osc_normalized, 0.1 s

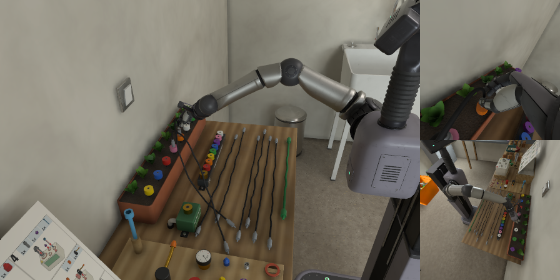R 728 -204 160, 57 19 -80, 31 -95 0, 12, tips 13 27 104, 20 50 105, 5 53 105, -8 34 55. Base. Camera 325 809 808, 22 -80 -56, -97 -24 -5

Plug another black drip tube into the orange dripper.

[0.001, 0.002, -0.002, 0.000, 0.000, 0.000, 0.89, 0.000, 0.006, 0.000, 0.000, -0.010, 0.001, 0.000, -0.007, 0.000, 0.000, 0.000, 0.000, 0.000, 0.000, 0.000]
